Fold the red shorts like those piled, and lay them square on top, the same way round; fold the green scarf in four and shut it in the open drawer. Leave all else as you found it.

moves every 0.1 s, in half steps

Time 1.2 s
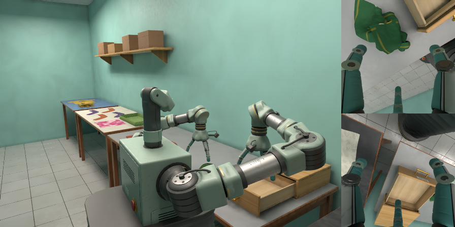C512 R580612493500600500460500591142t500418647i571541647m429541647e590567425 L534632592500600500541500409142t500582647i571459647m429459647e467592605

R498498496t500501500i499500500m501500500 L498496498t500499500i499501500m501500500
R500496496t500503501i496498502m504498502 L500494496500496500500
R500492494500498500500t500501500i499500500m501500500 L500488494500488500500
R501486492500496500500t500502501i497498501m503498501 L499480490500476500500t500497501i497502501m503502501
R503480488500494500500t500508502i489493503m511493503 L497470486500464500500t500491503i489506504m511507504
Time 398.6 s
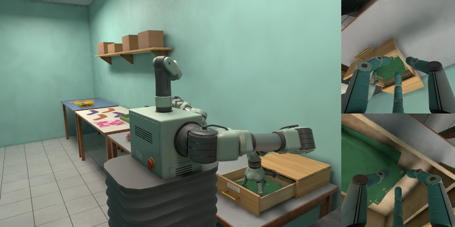C512 R595663534512599507416514448047t500468647i527516647m473516647e607574468 L544626567529594518448500586041t500528647i525486647m475486647e499565620

R498530498
R498522498
R498514498
R500508498
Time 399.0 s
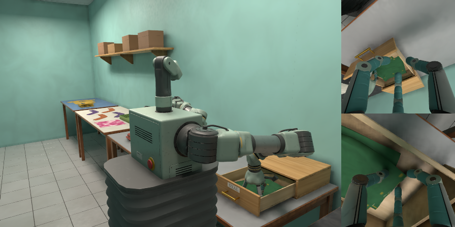C512 R595667534512599507416514448047t500468647i527516647m473516647e606577469 L544626567529594518448500586041t500528647i525486647m475486647e499565620

R500504498
hold
Ri501500500
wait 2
Rt500502499i497498499m503498499
Rt500508498i490494497m509494497
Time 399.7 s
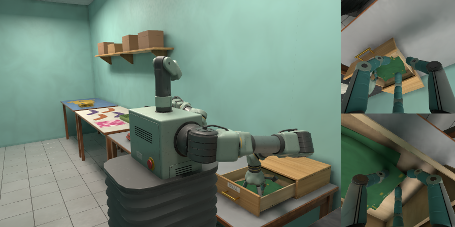C512 R595667534511599507416514448045t500469646i526515646m474515646e606578469 L544626567529594518448500586041t500528647i525486647m475486647e499565620

Rt500514495i483490493m517490493
Rt500515495i482490492m518490492
Rt500509497i490494496m510494496
Rt500503500i497498500m503499500
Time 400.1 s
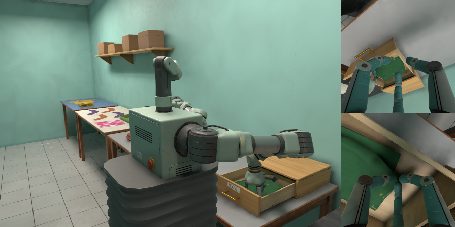C512 R595668534512599507416514448010t500484642i510506639m490506640e606578469 L544626567529594518448500586041t500528647i525486647m475486647e499565620

Rt500498503i503502504m497502504
Ri504502504m496502504
Rt500498502i504502503m496502503
Rt500502500i499499500m501499500
R498498498t500501500i499500500m501500500
Rt500505499i494497498m506497498
Rt500510496i489494494m512493494
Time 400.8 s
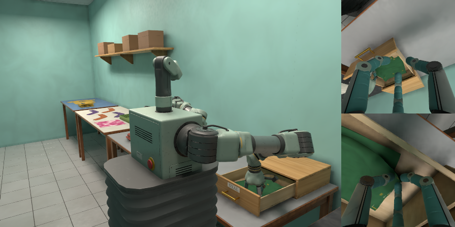C512 R595667534512599507416514448013t500484644i511507643m488507643e606578469 L544626567529594518448500586041t500528647i525486647m475486647e499565620

Rt500517491i481489487m519489487
Rt500517491i480489486m519489486
Rt500517490i475487482m523489483
Rm521491485
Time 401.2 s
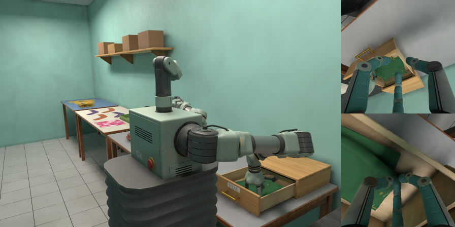C512 R595667534512599507416514448000t500492641i508503642m494501640e606578469 L544626567529594518448500586041t500528647i525486647m475486647e499565620

Rt500519488i472485477m525488480
Rt500520487i471484475m526488478
Rt500521486i470484474
Rm527487477
Rt500521485
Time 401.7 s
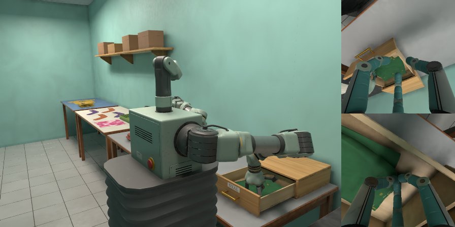C512 R595667534512599507416514448000t500493642i508502642m495501640e606578469 L544626567529594518448500586041t500528647i525486647m475486647e499565620

Ri470485473
Rt500522485
Ri469484472
Rm527486476
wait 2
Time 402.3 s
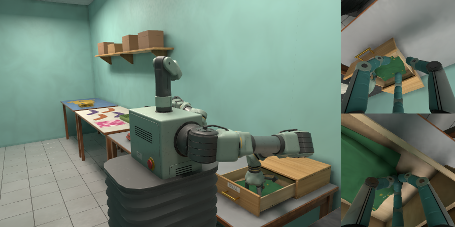C512 R595668534512599508416514448000t500493642i508503644m495501640e606578469 L544626567529594518448500586041t500528647i525486647m475486647e499565620

Rt500522484i468484470m527486476
R500498498
hold
Ri467483469
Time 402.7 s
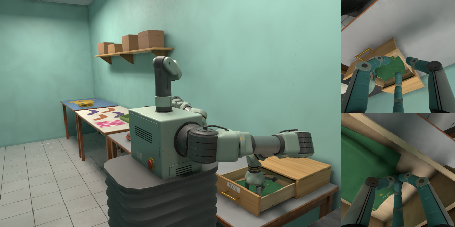C512 R595668534512599508416514448000t500493642i508503644m495502640e606578469 L544626567529594518448499586041t500528647i525486647m475486647e499565620

hold
hold
hold
hold
Rt500522484
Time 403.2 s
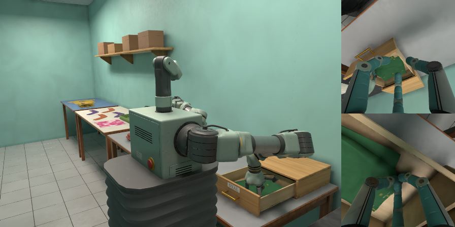C512 R595668534512599508416514448000t500493642i508503644m496502640e606578469 L544626567529594518448500586041t500528647i525486647m475486647e499565620

hold
hold
Rm527485476
hold
hold
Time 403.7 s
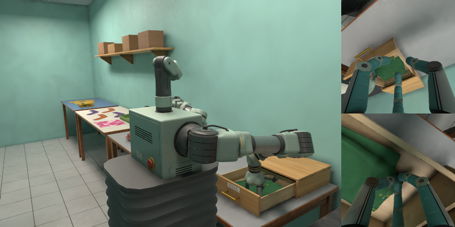C512 R595668534512599507416514448000t500493642i509501645m496502640e606578469 L544626567529594518448499586041t500528647i525486647m475486647e499565620

hold
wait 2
R498494496
R500492496498500500500
R502488496
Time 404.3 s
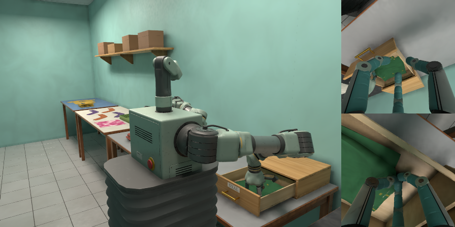C512 R595667534512599507416514448000t500494642i510500644m497502640e606578469 L544626567529594518448500586041t500528647i525486647m475486647e499565620

R502484496498500502500
R504482496498500502500
R504480496498500504500
R502482496
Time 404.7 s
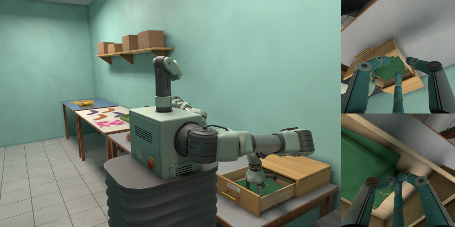C512 R596665533510599506415512448000t500494642i510500644m497502640e607576468 L544626567529594518448500586041t500528647i525486647m475486647e499565620

R502484496498500502500
hold
hold
hold
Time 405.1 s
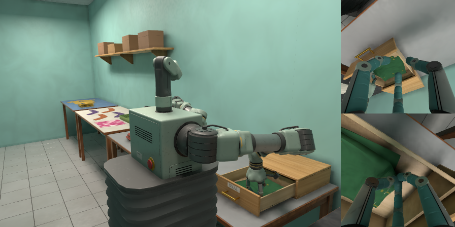C512 R596664533509599505415511448000t500494642i510500644m497502640e607575468 L544626567529594518448500586041t500528647i525486647m475486647e499565620

hold
R502496498496500500500
R504494496494498498500
R506492494488498497500
R507492491486496495500
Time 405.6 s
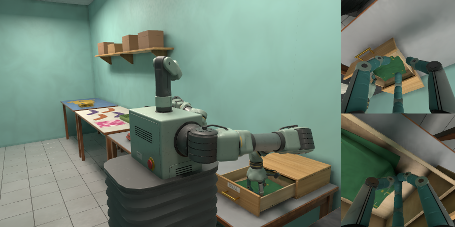C512 R597663532510599502416510447000t500494642i510500644m497502640e606574469 L544626567529594518448500586041t500528647i525486647m475486647e499565620

R509492491481496493500
R511490491481496491500
R512490493479496492500
R513490493479496492500
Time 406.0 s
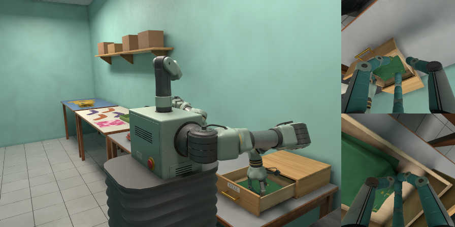C512 R598662531514599493417508445000t500494642i510500644m497502640e605571474 L544626567529594518448500586041t500528647i525486647m475486647e499565620

R511492491479496492500
R511490491479496492500
R511490491479496490500
R512492493479496490500
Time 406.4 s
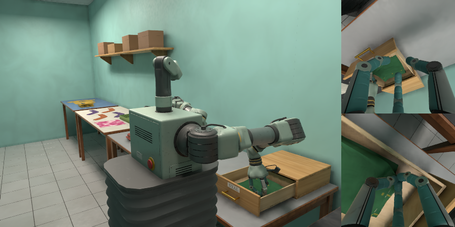C512 R601661530518597482419505442000t500494642i510500644m497502640e603569480 L544626567529594518448500586041t500528647i525486647m475486647e499565620

R512492493479494488500
R512492493479496488500
R510492493483496489500
R508494495485498491500
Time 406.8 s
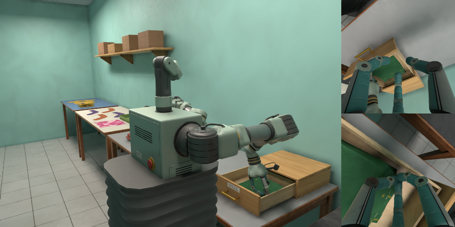C512 R603660529525593473420503440000t500494642i510500644m497502640e600567487 L544626567529594518448500586041t500528647i525486647m475486647e499565620

hold
hold
hold
hold
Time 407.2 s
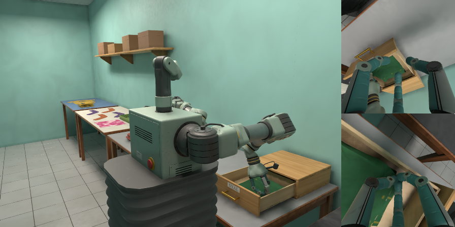C512 R603660529527591469421503439000t500494642i510499644m497502640e598567489 L544626567529594518448500586041t500528647i525486647m475486647e499565620

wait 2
Rt500519487i469488473m523486480
Rt500507495i483496488m509494493
R498496498t500491503i501507500m492504504
R498494498t500485504i508511502m485508506
R498494500498498498500t500484505i509512503m483509507
R498494500t500490503i509508503
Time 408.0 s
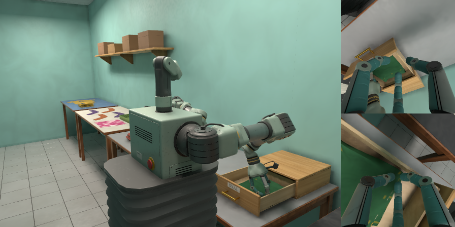C512 R603660529527591469421503439019t500481646i514508645m486508645e598566490 L544626567529594518448500586041t500528647i525486647m475486647e499565620

Rt500497501m495503502
R500494498498500498500t500501500m500500499
Ri503502501m501499500
R500494498m501499500
